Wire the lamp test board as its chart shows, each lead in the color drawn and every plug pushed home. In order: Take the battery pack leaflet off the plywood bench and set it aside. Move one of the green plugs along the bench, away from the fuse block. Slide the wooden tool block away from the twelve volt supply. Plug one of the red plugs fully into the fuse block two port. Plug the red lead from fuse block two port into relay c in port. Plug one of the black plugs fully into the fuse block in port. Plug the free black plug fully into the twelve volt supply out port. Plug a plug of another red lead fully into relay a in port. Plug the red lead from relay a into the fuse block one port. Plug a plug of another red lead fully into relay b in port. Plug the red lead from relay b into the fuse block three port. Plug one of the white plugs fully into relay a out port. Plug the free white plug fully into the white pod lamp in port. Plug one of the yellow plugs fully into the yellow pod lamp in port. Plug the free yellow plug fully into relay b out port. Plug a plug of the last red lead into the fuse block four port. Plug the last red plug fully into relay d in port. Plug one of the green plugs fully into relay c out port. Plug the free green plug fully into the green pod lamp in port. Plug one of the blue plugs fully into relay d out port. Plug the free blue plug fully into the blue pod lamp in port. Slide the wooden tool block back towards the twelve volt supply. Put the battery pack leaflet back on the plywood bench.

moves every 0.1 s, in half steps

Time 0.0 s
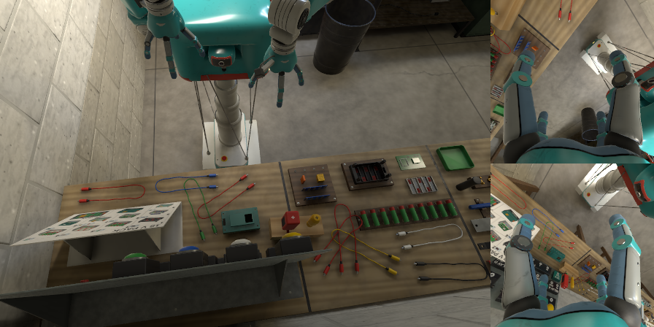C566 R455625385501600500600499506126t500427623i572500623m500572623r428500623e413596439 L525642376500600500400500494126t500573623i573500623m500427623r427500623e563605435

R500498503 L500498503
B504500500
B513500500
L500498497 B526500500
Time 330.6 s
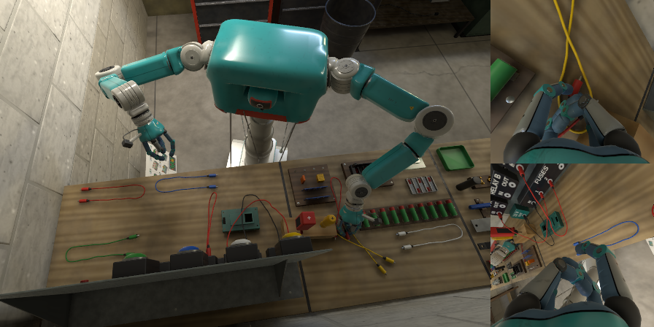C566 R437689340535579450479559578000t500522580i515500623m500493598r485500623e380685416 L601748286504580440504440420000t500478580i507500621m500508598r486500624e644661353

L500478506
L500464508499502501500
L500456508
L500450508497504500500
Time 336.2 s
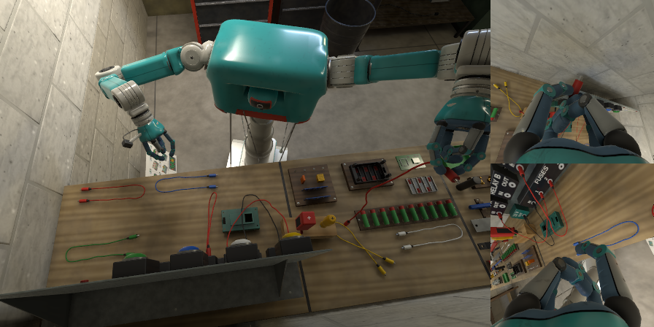C566 R437689340535579450479559578000t500522580i515500623m500493598r485500623e380685416 L594604291478547415489412455000t500478580i507500621m500508598r485500625e646624377

hold
hold
hold
hold
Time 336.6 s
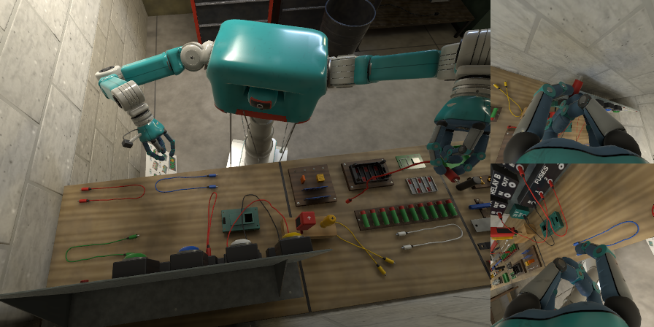C566 R437689340535579450479559578000t500522580i515500623m500493598r485500623e380685416 L594604291478547415489412455000t500478580i507500621m500508598r485500625e646624377

hold
hold
hold
hold
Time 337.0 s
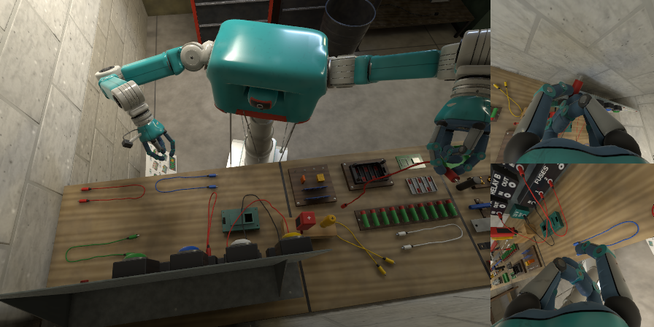C566 R437689340535579450479559578000t500522580i515500623m500493598r485500623e380685416 L594604291478547415489412455000t500478580i507500621m500508598r485500625e646624377

hold
hold
hold
hold
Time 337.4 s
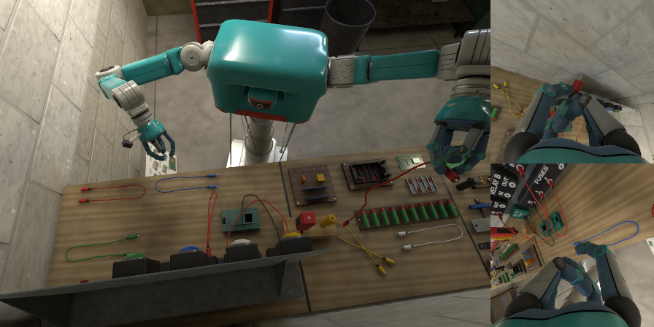C566 R437689340535579450479559578000t500522580i515500623m500492598r485500623e380685416 L594604291478547415489412455000t500478580i507500621m500508598r485500625e646624377

hold
hold
hold
hold
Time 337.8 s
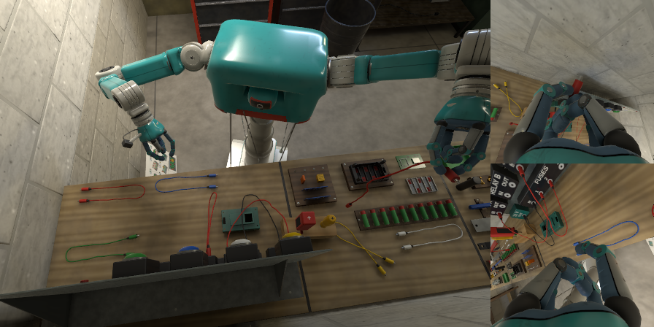C566 R437689340535579450479559578000t500522580i515500623m500493598r485500623e380685416 L594604291478547415489412455000t500478580i507500621m500508598r485500625e646624377

hold
hold
hold
hold
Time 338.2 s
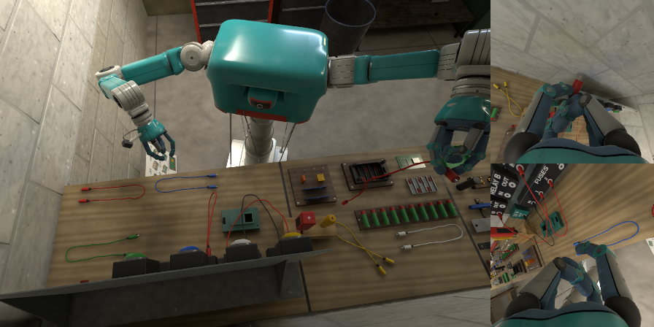C566 R437689340535579450479559578000t500522580i515500623m500492598r485500623e380685416 L594604291478547415489412455000t500478580i507500621m500508597r485500625e646624377

hold
hold
hold
hold
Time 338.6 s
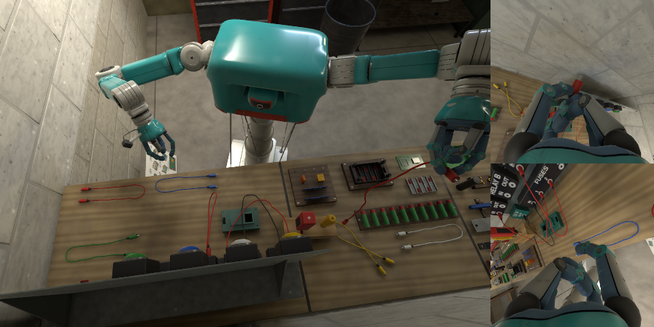C566 R437689340535579450479559578000t500522580i515500623m500493598r485500623e380685416 L594604291478547415489412455000t500478580i507500621m500508598r485500625e646624377

hold
hold
hold
hold
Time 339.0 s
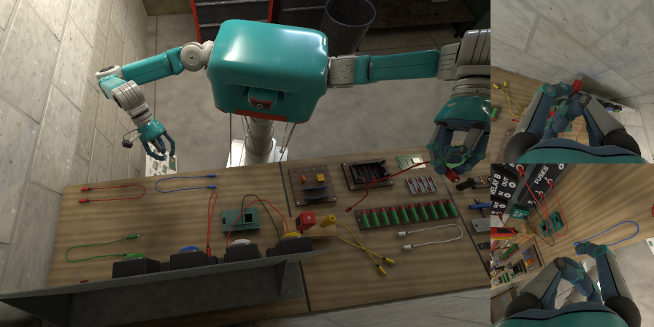C566 R437689340535579450479559578000t500522580i515500623m500493598r485500623e380685416 L594604291478547415489412455000t500478580i507500621m500508598r485500625e646624377

hold
hold
hold
hold
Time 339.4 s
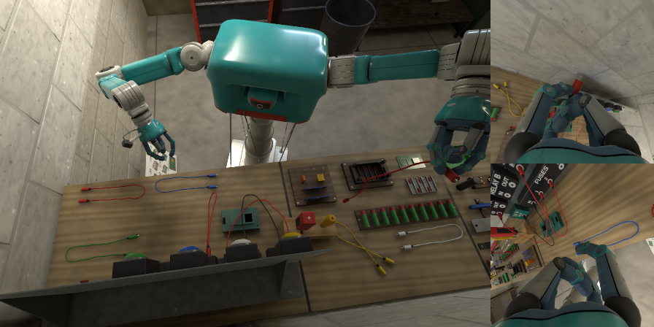C566 R437689340535579450479559578000t500522580i515500623m500492598r485500623e380685416 L594604291478547415489412455000t500478580i507500621m500508598r485500625e646624377

hold
hold
hold
hold
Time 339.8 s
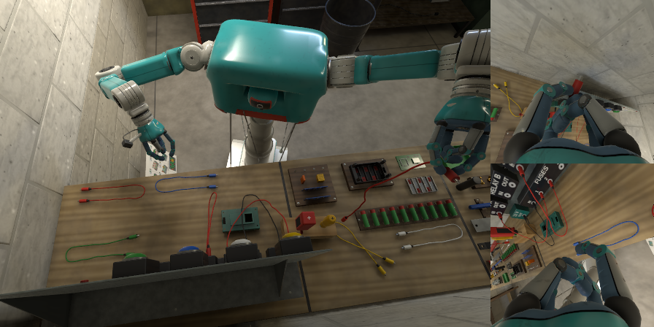C566 R437689340535579450479559578000t500522580i515500623m500493598r485500623e380685416 L594604291478547415489412455000t500478580i507500621m500508598r485500625e646624377

hold
hold
hold
hold
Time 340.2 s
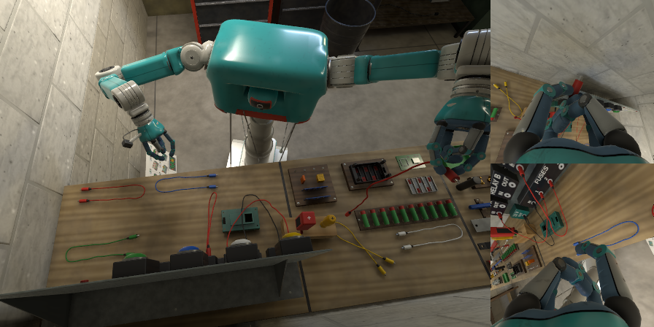C566 R437689340535579450479559578000t500522580i515500623m500493598r485500623e380685416 L594604291478547415489412455000t500478580i507500621m500508598r485500625e646624377

hold
hold
hold
hold
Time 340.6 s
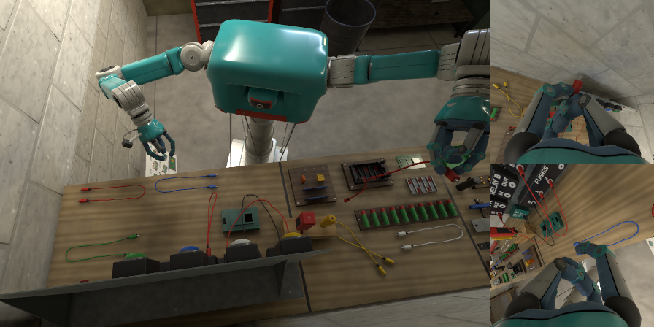C566 R437689340535579450479559578000t500522580i515500623m500493598r485500623e380685416 L594604291478547415489412455000t500478580i507500621m500508598r485500625e646624377

hold
hold
hold
hold
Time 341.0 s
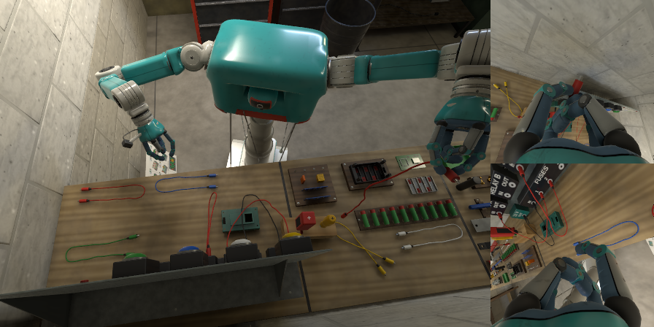C566 R437689340535579450479559578000t500522580i515500623m500493598r485500623e380685416 L594604291478547415489412455000t500478580i507500621m500508598r485500625e646624377

hold
hold
hold
hold
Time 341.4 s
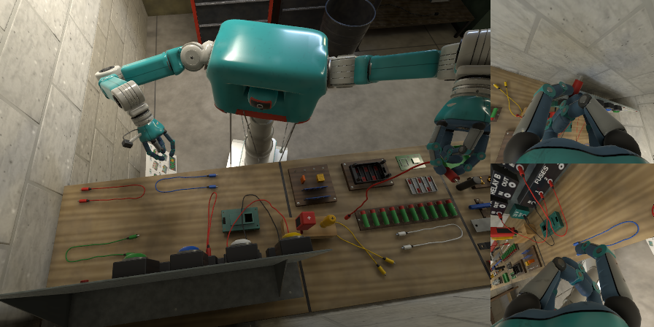C566 R437689340535579450479559578000t500522580i515500623m500492598r485500623e380685416 L594604291478547415489412455000t500478580i507500621m500508598r485500625e646624377

hold
hold
hold
hold
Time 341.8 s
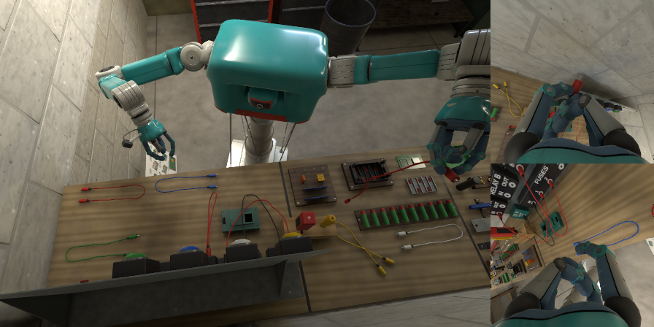C566 R437689340535579450479559578000t500522580i515500623m500493598r485500623e380685416 L594604291478547415489412455000t500478580i507500621m500508598r485500625e646624377

hold
hold
hold
hold
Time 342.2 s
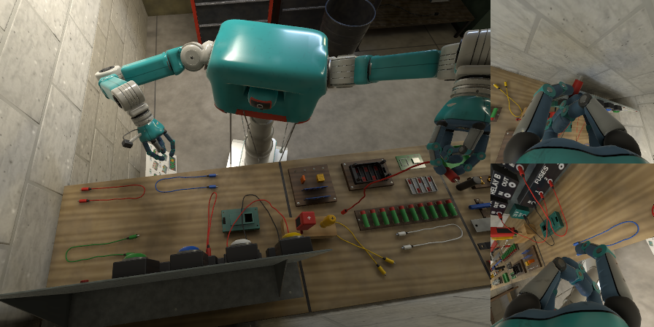C566 R437689340535579450479559578000t500522580i515500623m500493598r485500623e380685416 L594604291478547415489412455000t500478580i507500621m500508598r485500625e646624377

hold
hold
hold
hold
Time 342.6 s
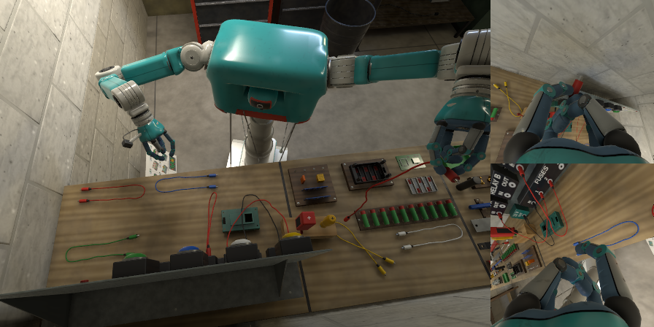C566 R437689340535579450479559578000t500522580i515500623m500493598r485500623e380685416 L594604291478547415489412455000t500478580i507500621m500508598r485500625e646624377

hold
hold
L493496513
L486496523500502500500
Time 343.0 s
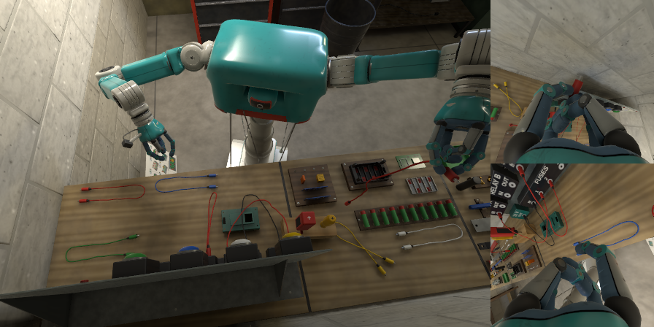C566 R437689340535579450479559578000t500522580i515500623m500493598r485500623e380685416 L593604292478547415489412455000t500478580i507500621m500508598r485500625e646624377

L482494533
L478494537500502500500
L469494534500502500500
L461496532
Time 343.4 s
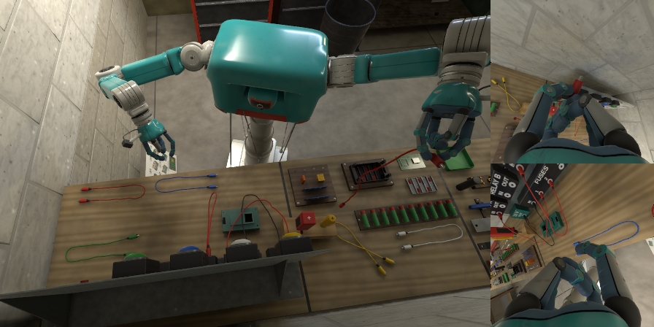C566 R437689340535579450479559578000t500522580i515500623m500492598r485500623e380685416 L588604299476547415488412455000t500478580i507500621m500508598r485500625e646623379

L451498527e484480502
L445498525503500500500
L438496529
L431496533
